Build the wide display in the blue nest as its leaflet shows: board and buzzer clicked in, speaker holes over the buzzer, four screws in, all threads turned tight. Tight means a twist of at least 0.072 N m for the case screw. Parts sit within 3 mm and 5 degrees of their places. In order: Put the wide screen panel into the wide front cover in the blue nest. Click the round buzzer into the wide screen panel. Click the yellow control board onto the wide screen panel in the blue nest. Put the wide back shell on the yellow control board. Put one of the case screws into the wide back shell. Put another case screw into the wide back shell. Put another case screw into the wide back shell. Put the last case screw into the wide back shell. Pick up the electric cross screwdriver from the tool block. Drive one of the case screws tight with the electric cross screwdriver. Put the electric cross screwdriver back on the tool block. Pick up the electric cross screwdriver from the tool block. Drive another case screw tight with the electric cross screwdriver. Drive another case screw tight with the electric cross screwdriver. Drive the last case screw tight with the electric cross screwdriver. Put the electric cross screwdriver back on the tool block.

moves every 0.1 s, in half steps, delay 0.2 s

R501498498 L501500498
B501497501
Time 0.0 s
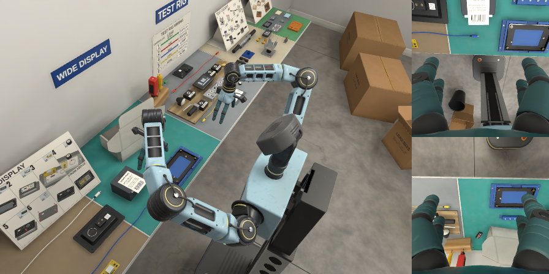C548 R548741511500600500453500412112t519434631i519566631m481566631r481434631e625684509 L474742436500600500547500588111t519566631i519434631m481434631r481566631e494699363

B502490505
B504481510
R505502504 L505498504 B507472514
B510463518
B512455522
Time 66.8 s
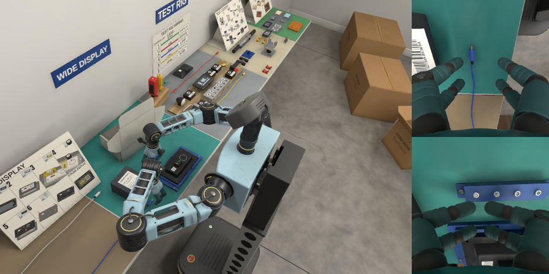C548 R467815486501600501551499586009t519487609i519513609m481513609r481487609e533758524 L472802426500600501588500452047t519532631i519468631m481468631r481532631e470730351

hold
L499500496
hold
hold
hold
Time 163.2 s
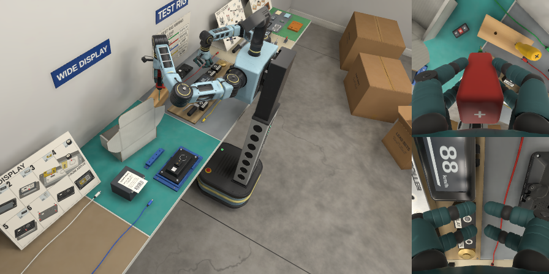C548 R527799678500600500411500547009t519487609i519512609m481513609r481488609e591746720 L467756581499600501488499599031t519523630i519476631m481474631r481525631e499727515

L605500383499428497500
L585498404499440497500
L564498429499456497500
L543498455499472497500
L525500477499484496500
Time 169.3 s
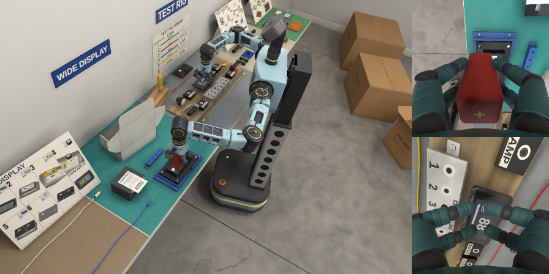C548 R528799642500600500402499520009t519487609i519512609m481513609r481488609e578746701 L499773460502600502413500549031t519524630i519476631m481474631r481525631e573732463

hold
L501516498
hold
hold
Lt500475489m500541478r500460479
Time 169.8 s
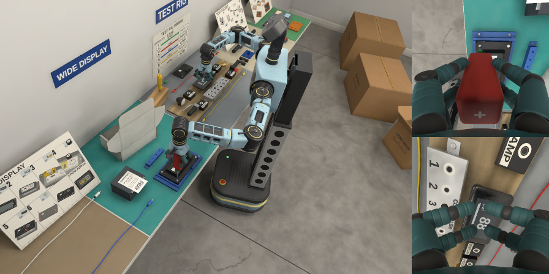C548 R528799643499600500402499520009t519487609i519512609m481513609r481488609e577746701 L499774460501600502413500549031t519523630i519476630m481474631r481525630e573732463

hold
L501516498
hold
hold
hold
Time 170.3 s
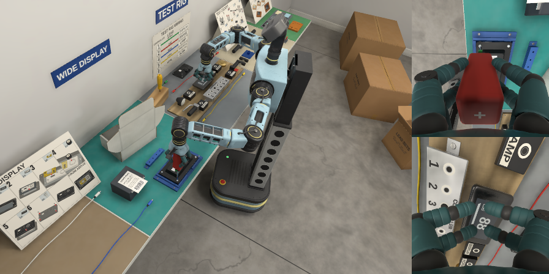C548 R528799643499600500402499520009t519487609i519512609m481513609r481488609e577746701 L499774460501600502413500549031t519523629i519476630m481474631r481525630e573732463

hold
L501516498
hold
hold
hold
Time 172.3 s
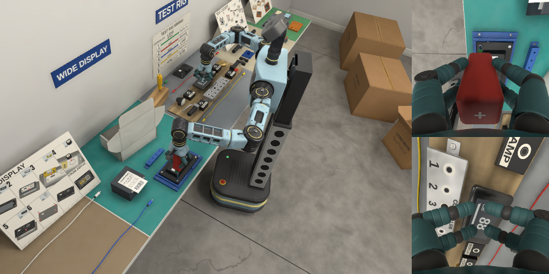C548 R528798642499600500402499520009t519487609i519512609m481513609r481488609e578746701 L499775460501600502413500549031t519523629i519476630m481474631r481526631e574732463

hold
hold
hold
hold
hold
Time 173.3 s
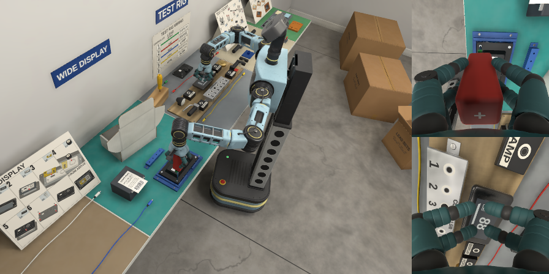C548 R528798642499600500402499520009t519487609i519512609m481513609r481488609e578746701 L499775460501600502412500548030t520523629i519476630m481475631r481526631e574732463

L502506501
L502504501498502499500
L502502501498500499500
L502500501500496500500
L502500501500494500500
L502498501500492500500
L502498501500490500500
L502498501500490500500
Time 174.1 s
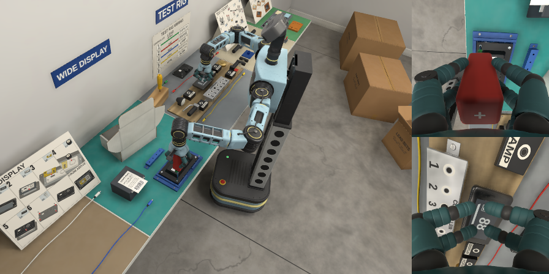C548 R528798642499600500402499520009t519487609i519512609m481513609r481488609e578746701 L499775460502600502411500545030t519523629i519476630m481475631r481526630e574732463

hold
L504498501498496499500
hold
hold
hold
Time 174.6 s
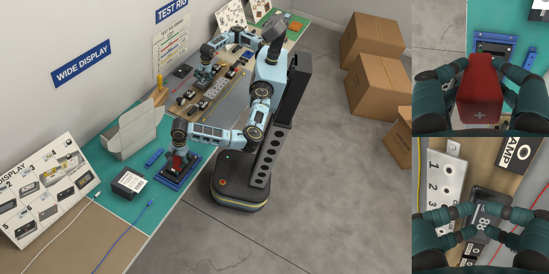C548 R528798642499600500402499520009t519487609i519512609m481513609r481488609e578746701 L499775460502600502409501541030t519523629i519476630m481475631r481526630e574732463

hold
L502496501
L502494501
L502492501
L504490501499500502500
L503490503
L503490503
hold
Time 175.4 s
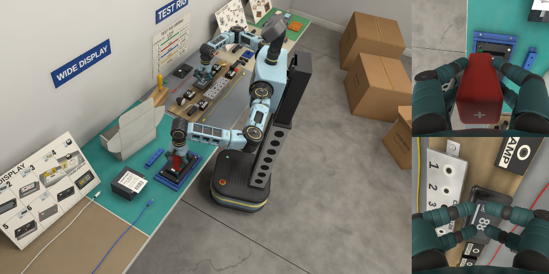C548 R528798642500600500402499520009t519487609i519512609m481513609r481488609e578746701 L499775460502600502409501540030t519523629i519476630m481475631r481526630e574732463

hold
hold
L504490501
L503486503
L508476509
L513466519
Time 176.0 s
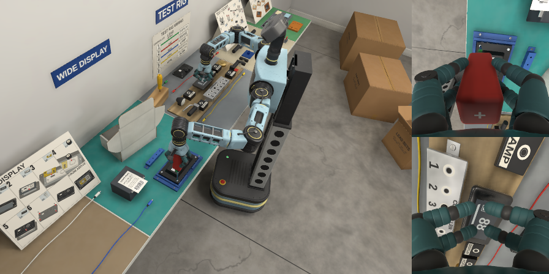C548 R528798642500600500402499520009t519487609i519512609m481513609r481488609e578746701 L499774460501600502409500540030t519523629i519476630m481475631r481526631e574732463

L525458540500502500500
L538454563500506500500
L553456592501508498500
L567464613501510498500
Re500500500 L575482627501510498500e536506493
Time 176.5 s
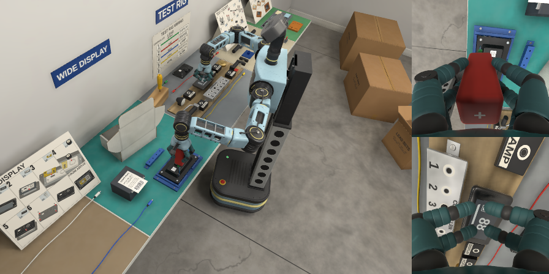C548 R528798642500600500402500520009t519487609i519512609m481513609r481488609e578746701 L502768465501600502409500541030t519523629i519476630m481475631r481526631e576732462

L577498629503510499500
L570512617503508499500
L560518598503508499500
L544520570
L529516546
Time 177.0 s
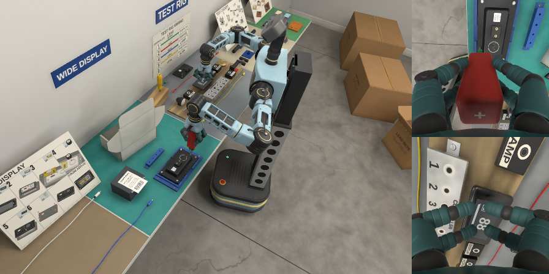C548 R528799642500600500402500520009t519487609i519512609m481513609r481488609e578746701 L515765488501600501412500547030t519523629i519476630m481475631r481526631e583732461

L517510525
hold
hold
hold
hold
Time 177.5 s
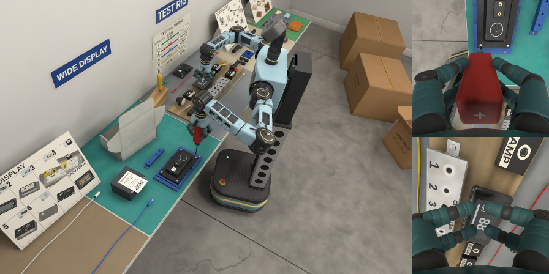C548 R528799642500600500402499520009t519487609i519512609m481513609r481488609e578746701 L521768497501600502413500549030t519523629i519476630m481475631r481526631e585732461

L501500503
L501504503503500499500
L501512503
L501516503
L501520503
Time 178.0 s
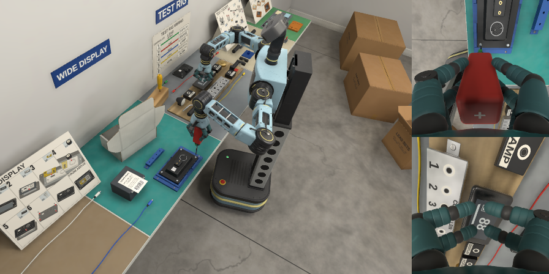C548 R528798642499600500402499520009t519487609i519512609m481513609r481488609e578746701 L521769498502600503413500549030t519523629i519476630m481475631r481526631e585732461

L503520503
L504520501
L504516501
L502512501
L502510501
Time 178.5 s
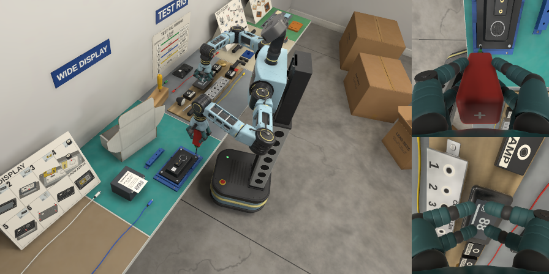C548 R528799642500600500402499520009t519487609i519512609m481513609r481488609e578746701 L521774498502600503413500549030t519523629i519476630m481475631r481526631e586732461

L502510501
hold
L500512500
hold
hold
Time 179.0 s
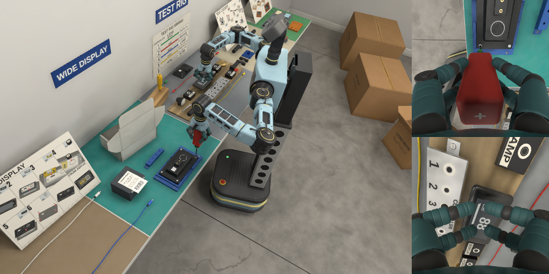C548 R528799642499600500402499520009t519487609i519512609m481513609r481488609e577746701 L521774498502600503413500549030t519523629i519476630m481475631r481526630e586732461

L503512499
hold
hold
hold
hold
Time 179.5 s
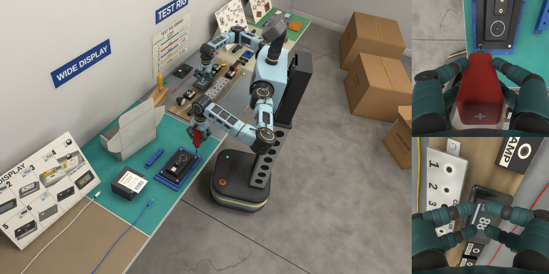C548 R528799642499600500402499520009t519487609i519512609m481513609r481488609e577746701 L521774498502600503413500549030t519523629i519476630m481475631r481526630e586732461

L501512498
hold
hold
hold
L503512499
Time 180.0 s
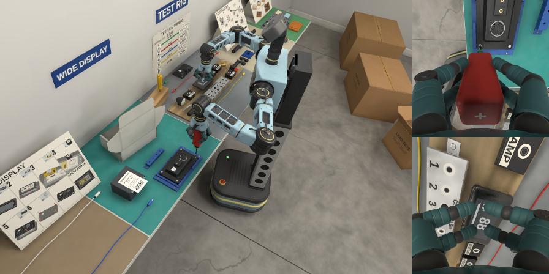C548 R528799642499600500402499520009t519487609i519512609m481513609r481488609e577746701 L521775498502600503413500549030t519523629i519476630m481475631r481526630e586732461

hold
hold
hold
hold
hold
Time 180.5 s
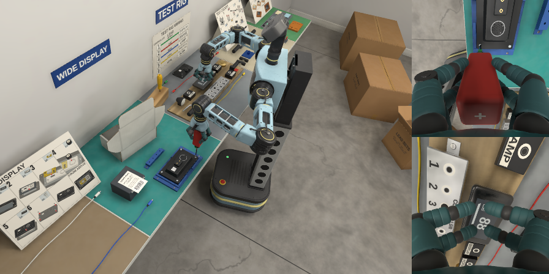C548 R528799642499600500402499520009t519487609i519512609m481513609r481488609e577746701 L521775498502600503413500549030t519523629i519476630m481475631r481526630e586732461

hold
hold
hold
hold
hold
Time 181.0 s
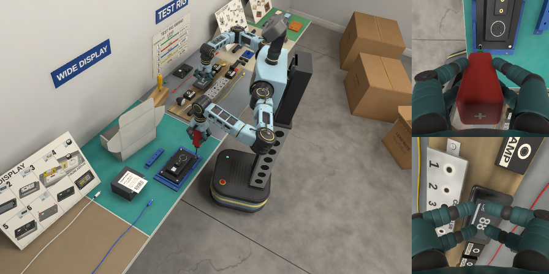C548 R528799642499600500402499520009t519487609i519512609m481513609r481488609e577746701 L521775498502600503413500549030t519523629i519476630m481475631r481526630e586732461

hold
hold
hold
hold
hold
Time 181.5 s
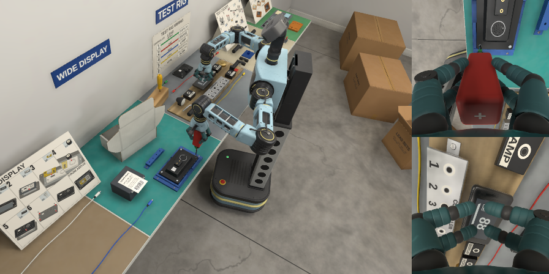C548 R528798642499600500402499520009t519487609i519512609m481513609r481488609e577746701 L521775498502600503413500549030t519523629i519476630m481475631r481526631e586732461

hold
hold
hold
hold
hold
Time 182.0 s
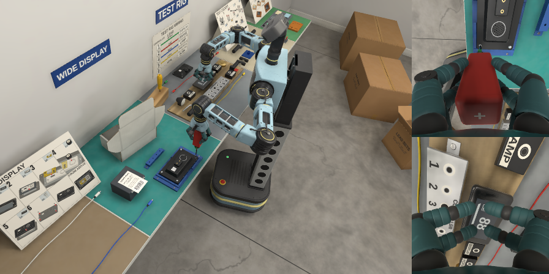C548 R528798642499600500402499520009t519487609i519512609m481513609r481488609e577746701 L521775498502600503412500547030t520522629i519476630m481475631r481526631e586732461

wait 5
L500506500
L500504500501502498500
L500500500501500498500
L501500498500496500500
L503498499500494500500
L503498499500494500500
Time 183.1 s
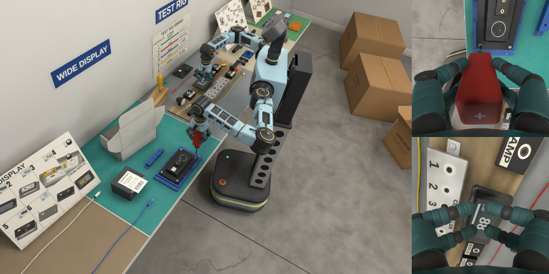C548 R528798642499600500402499520009t519487609i519512609m481513609r481488609e577746701 L521775498503600503412501547030t520522629i519476630m481475631r481526631e586732461

L502498501502494501500
hold
hold
hold
hold
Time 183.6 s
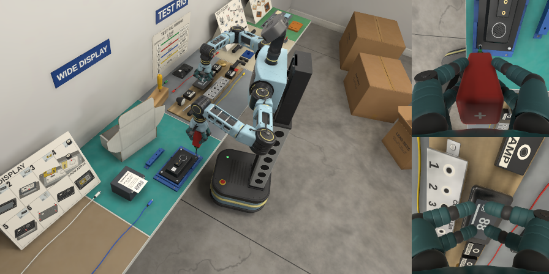C548 R528798642499600500402499520009t519487609i519512609m481513609r481488609e578746701 L520775498502600504410500543030t519523629i519476630m481475631r481526631e586732461

L504496501
L504494501
L504492501
L502490501
L501490503
hold
L503492503
L504494501
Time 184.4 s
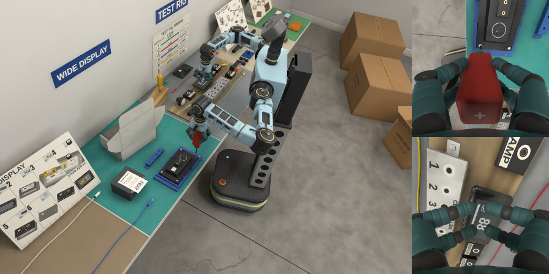C548 R528798642500600500402499520009t519487609i519512609m481513609r481488609e578746701 L520774498502600504410500543030t519523629i519476630m481475631r481526631e586732461

hold
hold
hold
L502492501t499477491i501539479m501541478r501459478
L501488503
L491480508
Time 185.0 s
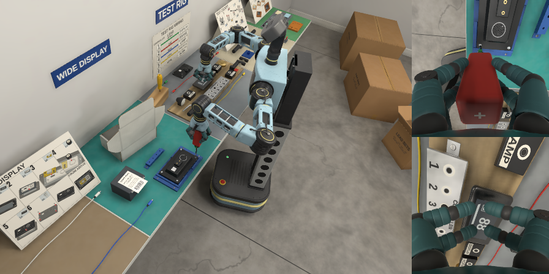C548 R528798642500600500402499520009t519487609i519512609m481513609r481488609e578746701 L521774498502600504410500543030t519523629i519476630m481475631r481526631e586732461

L478476516498502499500
L454472531498506499500
L430474544499508502500
L417480552499510502500
L417486552499510502500
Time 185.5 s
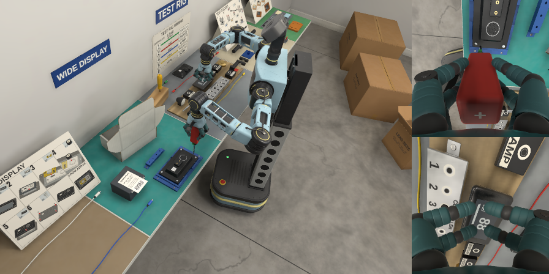C548 R528798642499600500402499520009t519487609i519512609m481513609r481488609e578746701 L516770500503600504410501544030t519523629i519476630m481475631r481526631e581732461

L435492543499508502500
L458496530
L480498516e476494515
hold
hold
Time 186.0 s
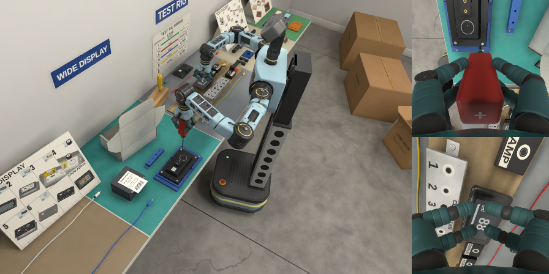C548 R528799642500600500402499520009t519487609i519512609m481513609r481488609e578746701 L502769509503600503413501549030t519523629i519476630m481475631r481526631e563732467

L501496503
hold
hold
L502500501
L502504501
L502510501
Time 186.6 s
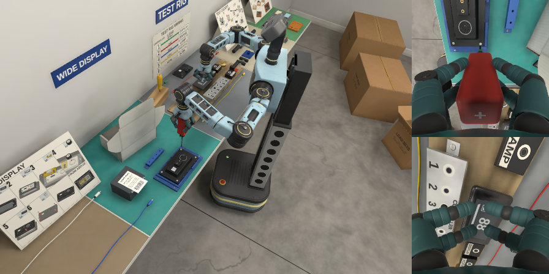C548 R528799642500600500402499520009t519487609i519512609m481513609r481488609e578746701 L501769509502600503413500549030t519523629i519476630m481475631r481526631e562732467

L502516501
L504520501
L504522501
L503518503
L504516501
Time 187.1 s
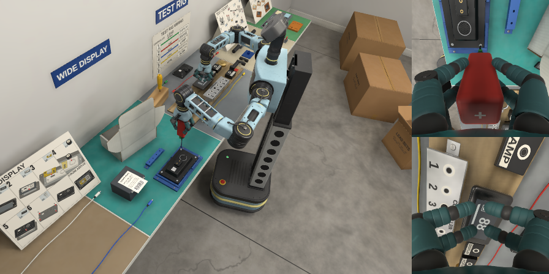C548 R528799642500600500402499520009t519487609i519512609m481513609r481488609e578746701 L501772509502600503413500549030t519523629i519476630m481475631r481526631e563732467

L504512501
L502510501
hold
L500510500
Lt499476490i501538479m501541478r501459478
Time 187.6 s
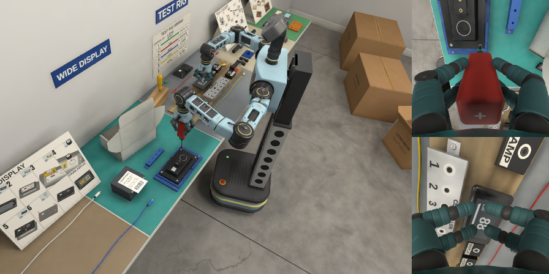C548 R528798642499600500402499520009t519487609i519512609m481513609r481488609e578746701 L501774509502600503413500549030t519523629i519476630m481475631r481526630e563732467

hold
L502510501
hold
hold
L503510499
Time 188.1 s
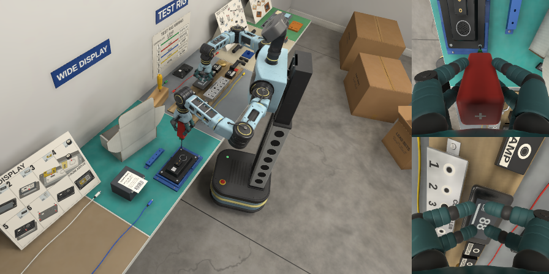C548 R528799642499600500402499520009t519487609i519512609m481513609r481488609e578746701 L501774510502600503413500549030t519523629i519477630m481475631r481526630e563733467

hold
L503512499
hold
hold
hold
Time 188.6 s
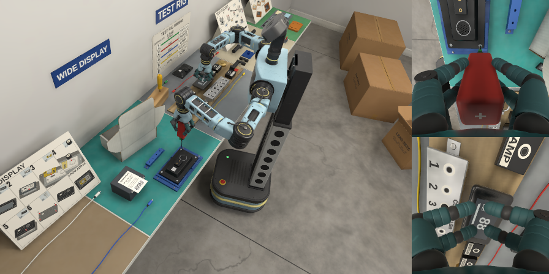C548 R528799642499600500402499520009t519487609i519512609m481513609r481488609e578746701 L501774510502600503413500549030t519523629i519477630m481475631r481526630e563733467

hold
hold
L501512498
hold
hold
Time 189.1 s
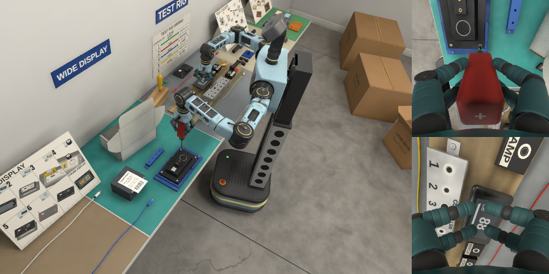C548 R528799642499600500402499520009t519487609i519512609m481513609r481488609e578746701 L501775510502600503413500549030t519523629i519477630m481475631r481526630e563733467

hold
hold
hold
hold
hold
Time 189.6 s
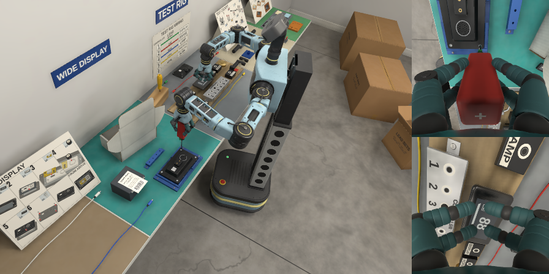C548 R528799642499600500402499520009t519487609i519512609m481513609r481488609e578746701 L501775509502600503413500549030t519523629i519477630m481475631r481526630e563733467

hold
hold
hold
hold
hold
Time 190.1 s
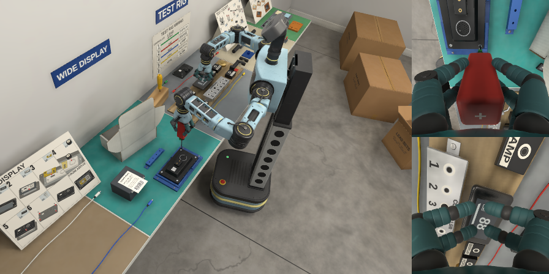C548 R528798642499600500402499520009t519487609i519512609m481513609r481488609e578746701 L501775509502600503413500549030t519523629i519477630m481475631r481526630e563733467

hold
hold
hold
hold
hold
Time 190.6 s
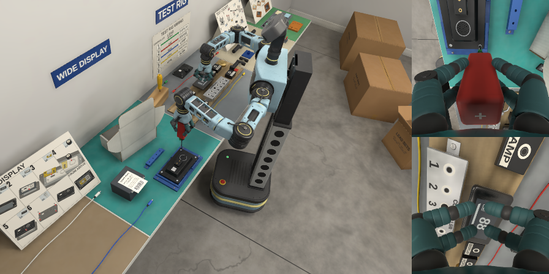C548 R528798642499600500402499520009t519487609i519512609m481513609r481488609e578746701 L501775509502600503413500549030t519523629i519476630m481475631r481526630e563733467

hold
hold
hold
hold
hold
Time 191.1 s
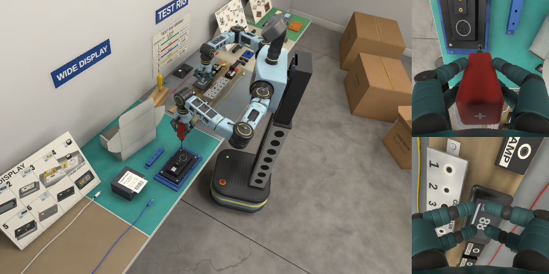C548 R528798642499600500402499520009t519487609i519512609m481513609r481488609e578746701 L501775509502600503412500548030t519523629i519476630m481475631r481526631e563733467

hold
L502506501
L502504501
L502502501500502500500
L502500501500500500500
L502498501500496500500
L503498499499494502500
L503496499499494502500
L504496501500494500500
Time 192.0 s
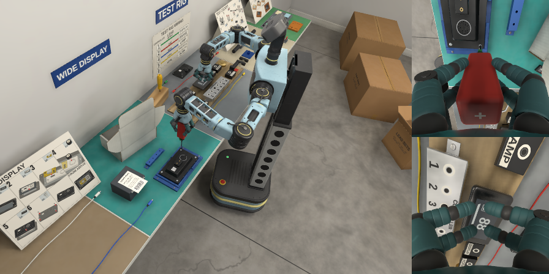C548 R528799642499600500402499520009t519487609i519512609m481513609r481488609e578746701 L501775509502600503411500546030t519523629i519476630m481475631r481526630e563733467

hold
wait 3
L502496501
hold
L502494501
L504492501
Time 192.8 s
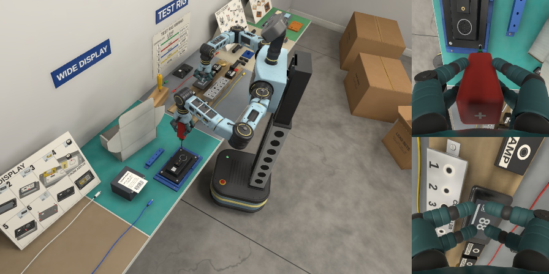C548 R528798642499600500402499520009t519487609i519512609m481513609r481488609e578746701 L501775509502600504410500543030t519523629i519476630m481475631r481526630e564733467

L504490501i501538480m501541478r501459478
L504490501
hold
L502492501
hold
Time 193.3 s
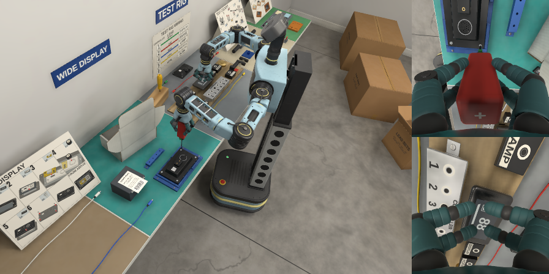C548 R528798642500600500402499520009t519487609i519512609m481513609r481488609e578746701 L501774509502600504410500543030t519523629i519476630m481475631r481526630e564733467

hold
hold
L503492503
L502488501
L497482495
L489478484
